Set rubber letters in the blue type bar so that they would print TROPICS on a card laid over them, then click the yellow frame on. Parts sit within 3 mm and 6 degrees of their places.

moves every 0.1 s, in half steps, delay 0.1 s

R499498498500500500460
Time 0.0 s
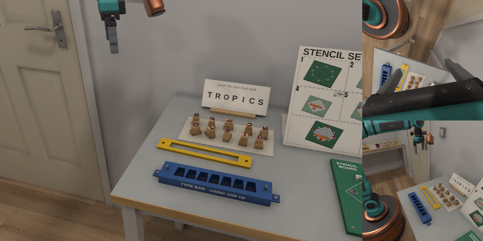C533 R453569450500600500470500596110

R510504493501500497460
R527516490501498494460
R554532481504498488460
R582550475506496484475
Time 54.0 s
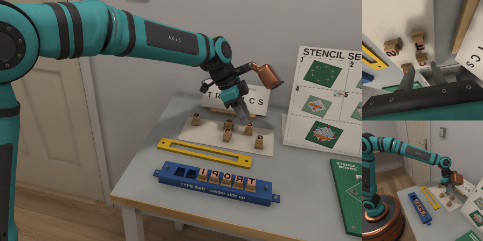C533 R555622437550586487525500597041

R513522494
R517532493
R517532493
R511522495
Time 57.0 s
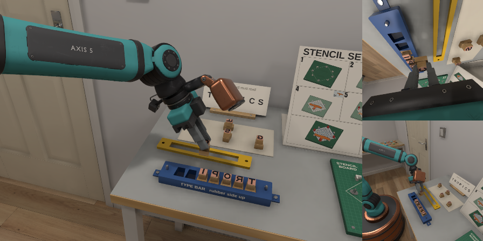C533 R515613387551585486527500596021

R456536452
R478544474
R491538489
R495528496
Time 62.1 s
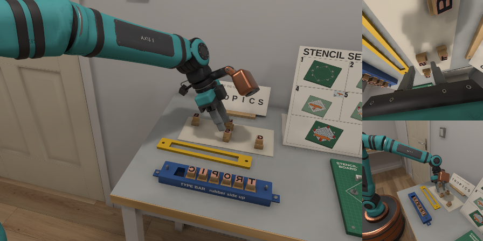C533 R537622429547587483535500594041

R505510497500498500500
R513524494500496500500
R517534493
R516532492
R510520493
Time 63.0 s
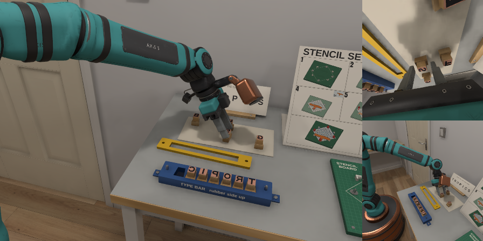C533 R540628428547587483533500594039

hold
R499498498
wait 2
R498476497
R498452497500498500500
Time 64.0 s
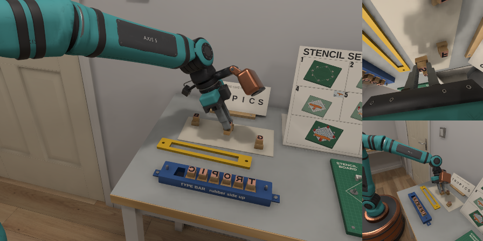C533 R539618427547587486528501596021

R464468459502414499500
R461484456502406499500
R463492458502408499500
R466496460500412500500
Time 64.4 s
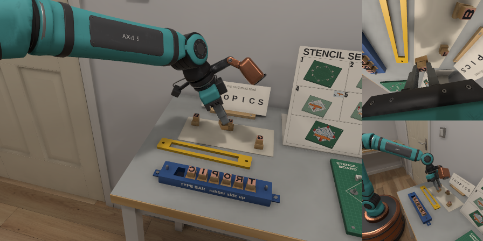C533 R534613421549587509482500598021

R467496462500416500500
R466496463500418500500
R466496463502418499500
R465496461502416499500
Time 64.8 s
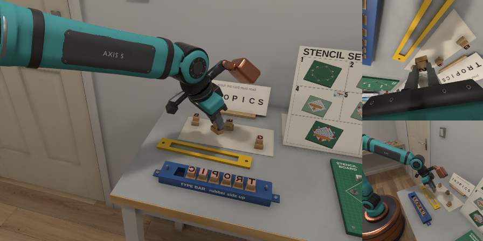C533 R528613414538587532435500576021

R465496461502414499500
R461498459500408500500
R460498457500404500500
R459496455500400500500
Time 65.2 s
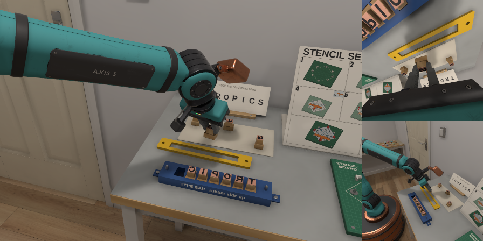C533 R523613409522587544410501543021

R458496454502398499500
R456496452500396500500
R454498451501396502500
R455498450499396503500
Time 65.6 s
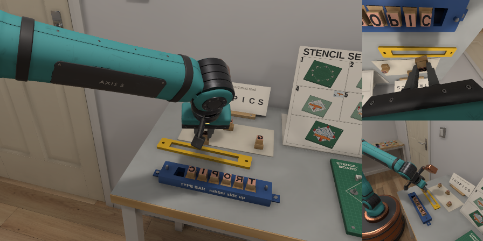C533 R516613402496587549401502488021

R455498450499396503500
R455498450498396501500
R457498449498398501500
R457504449498398501500
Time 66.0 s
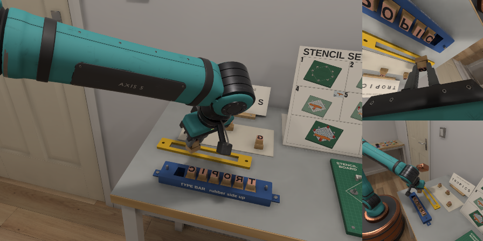C533 R510613394470587540423502437021

R459512448498400501500
R465526458497416502500
R476536470496442501500
R487540484
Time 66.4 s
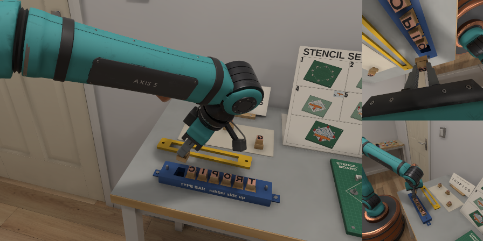C533 R503616386454587518467502406021

R494534492498486501500
R497520495
R498510497500498500500
hold
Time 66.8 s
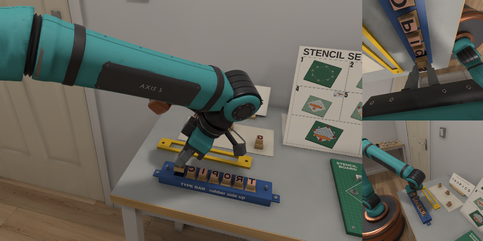C533 R503621385452587515473501404021

hold
hold
hold
hold
R498498501
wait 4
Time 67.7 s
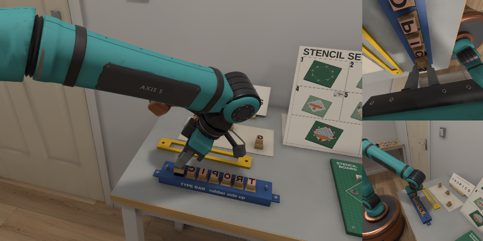C533 R503621385452587514473501404021

R498502501
R498508501
R498512501
R497514499
R497514499
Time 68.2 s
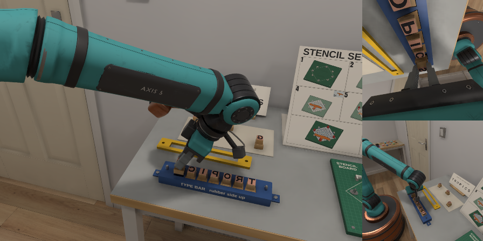C533 R503623386452587514473501404021

R497514499
R497512499
R499514498
R497514499
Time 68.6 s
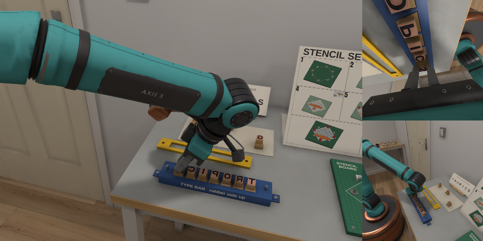C533 R502625386453587514472501404021

R497514499
R498510501
hold
hold
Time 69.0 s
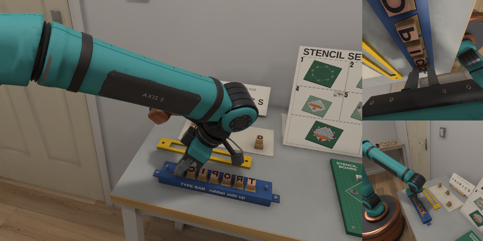C533 R502627386453587514472501404021

R497498499
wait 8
R497498499500500500520
hold
hold
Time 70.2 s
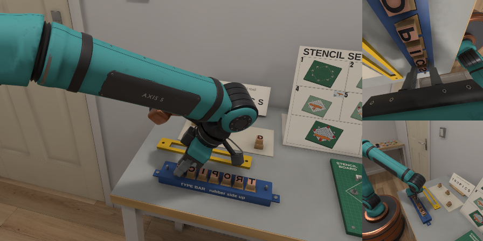C533 R502627386453587514472501404041

hold
R500490500
R500472500
R502454503500510500526
R505448511500536500500
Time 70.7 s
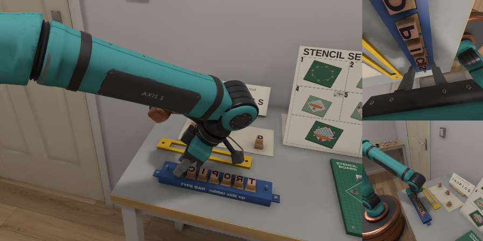C533 R503624386453587515472501404042

R508452519500564500500
R511466524499584498500
R513480527501596497500
R515492531501600497500
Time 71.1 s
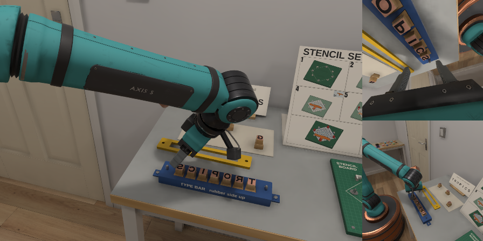C533 R504618389462587531437500423067

R515496531502602499500
R517498529500604500500
R517498529500604500500
R517498529500604500500
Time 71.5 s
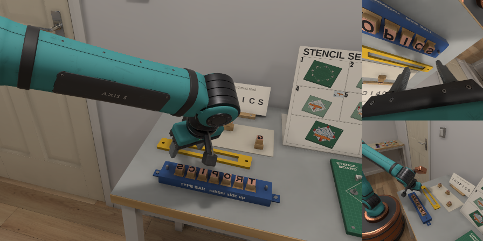C533 R507618394485588546405500469067

R517498529501604497500
R517498529501602497500
R516496528501602497500
R515496526501598497500
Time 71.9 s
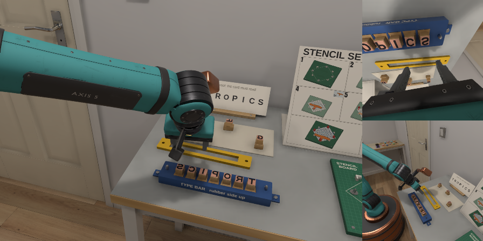C533 R510618400515588545405499532067

R515496526501592497500
R514496524501586497500
R514498524501582497500
R513498523501580497500
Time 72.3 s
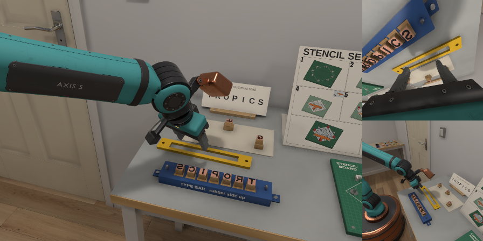C533 R513618403532588535427500568067

R512496521502580499500
R512496521500580500500
R512498521500582500500
R513498523500586500500
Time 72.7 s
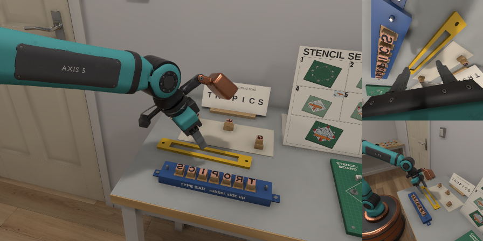C533 R515618406544588517463500593067

R514500524502590499500
R514506524502594499500
R513514523499586498500
R508524516499568498500
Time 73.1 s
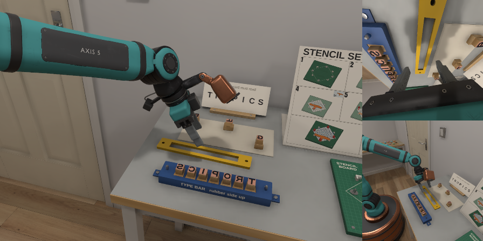C533 R517619410547588495512499599067

R505526511500546500500
R502522503
R500514500500510500500
hold
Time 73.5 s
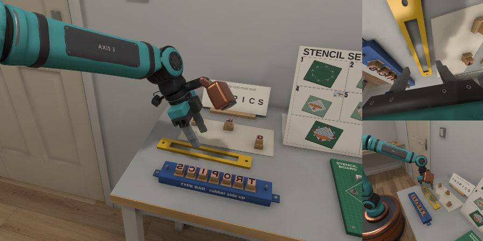C533 R518623412545588485532500595067

hold
hold
hold
R505520497
R511540495
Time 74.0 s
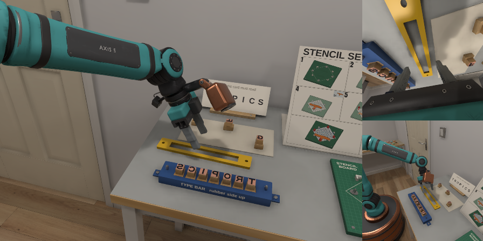C533 R518624412545588485532500595067

R516554495
R514552493
R510536493
hold
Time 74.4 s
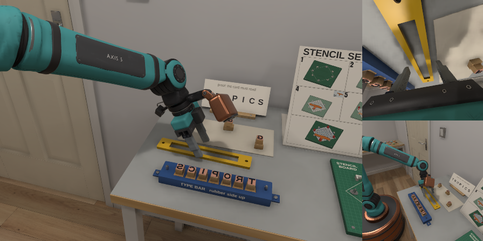C533 R520633411545588485532500595067

hold
R499500498500500500460
R499498498500500500460
R499498498500500500460
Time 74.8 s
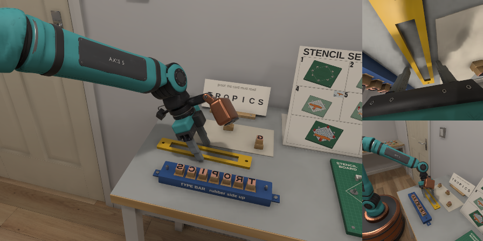C533 R521633411545588485532500595047

R499498498500500500460
R499498498500500500490
R499498498500500500490
R499498498500500500490
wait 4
R499474498
R499448498
R499416496
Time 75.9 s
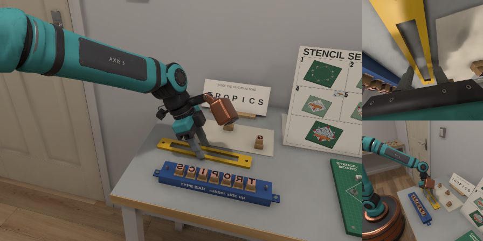C533 R521631411545588485532500595047

R501402487
R505412463
R508434435500498500500
R512464399500496500500
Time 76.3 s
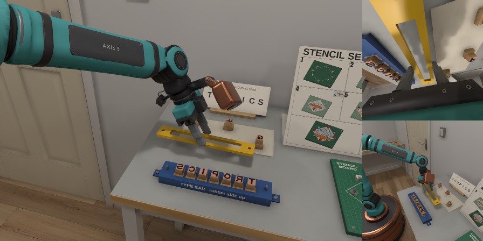C533 R521618408545588485532500595047

R516482375500494500500
R518494364500494500500
R517500369499494498500
R511516400
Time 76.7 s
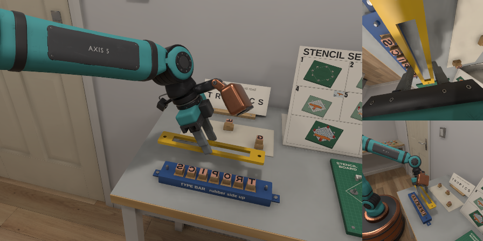C533 R524616387545588487528500596047

R506532436
R502534467
R501528487
hold
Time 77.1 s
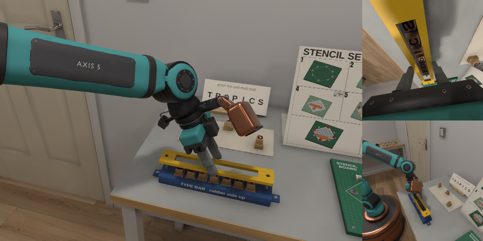C533 R525620379545588487527500596047

hold
hold
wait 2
R499500498
R500502500
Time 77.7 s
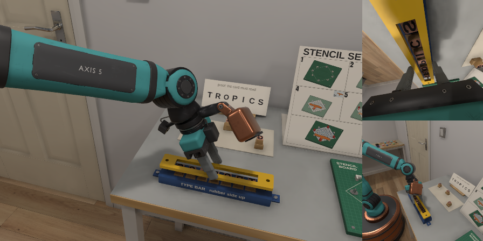C533 R525622379545588487527500596047

R500506500
R498510501
R497512499
R497512499
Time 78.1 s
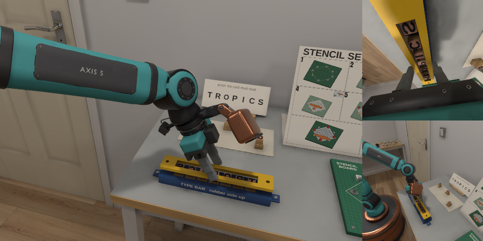C533 R525623379545588487527500596047

R499512498
R499512498
R499514498
R499514498
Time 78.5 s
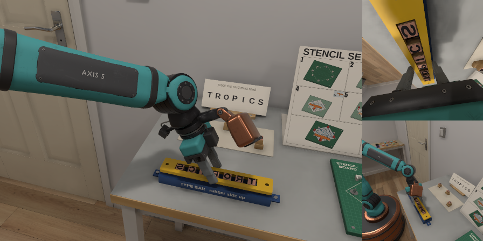C533 R525626379545588487527500596047

R497512499
hold
hold
R499502498
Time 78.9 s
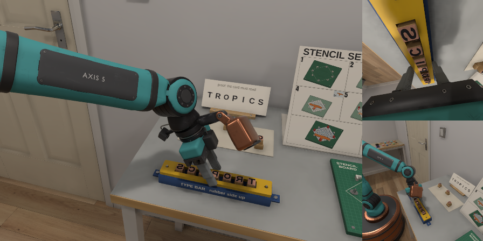C533 R525627379546588487527500596047

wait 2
R499508498
R499514498
R499522498
R499526498
R499528498
hold
R499526498
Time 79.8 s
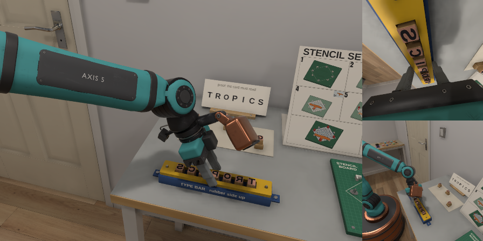C533 R525627379547587487527500596047

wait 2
R499514498
R499502498
R499498498
R499496498
R499494498
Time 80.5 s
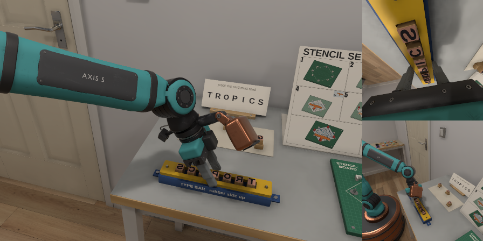C533 R525627379546588487527500596047

hold
hold
R497496499500500500500
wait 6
R499498498
R499498498500500500521
hold
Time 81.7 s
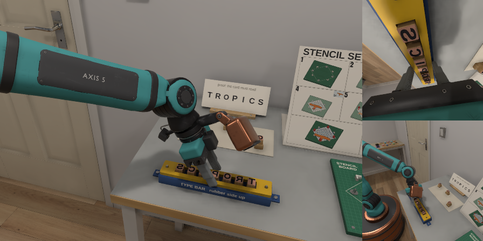C533 R525627379546588487527500596055

hold
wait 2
R497482499
R497460499500500500540
R487438502500500500540
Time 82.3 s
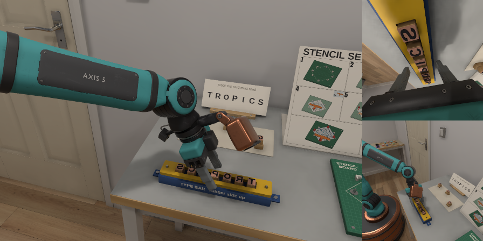C533 R525626379546588487527500596069

R471426507500500500532
R442426514
R413432524
R387438532
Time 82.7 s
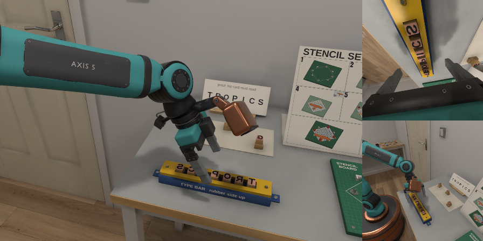C533 R518614381546588487527500596110

R372440534
R364440534
R363440535
R379448532
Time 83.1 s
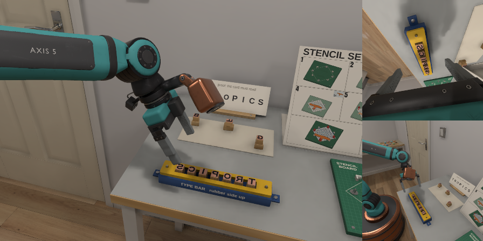C533 R500606386546588487527500596110

R404458525
R436472516
R465484509
hold
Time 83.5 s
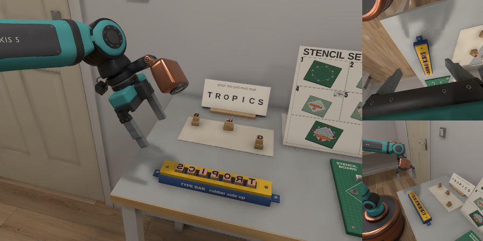C533 R486600390546588487527500596110

R494498502
hold
hold
hold
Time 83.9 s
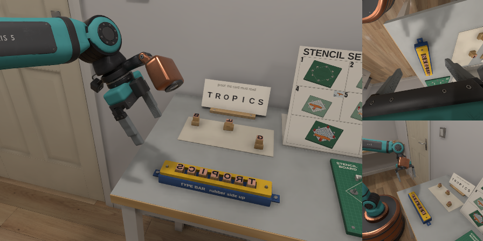C533 R485599390546588487527500596110

hold
hold
hold
hold
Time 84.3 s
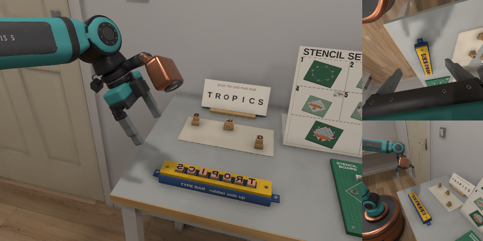C533 R484599390546588487527500596110

hold
hold
hold
hold
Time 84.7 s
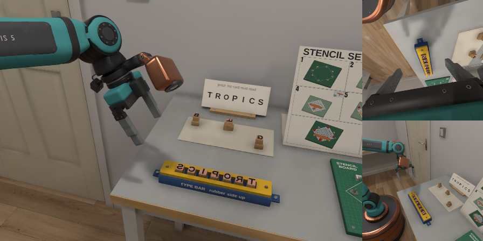C533 R484599390546588487527500596110

done
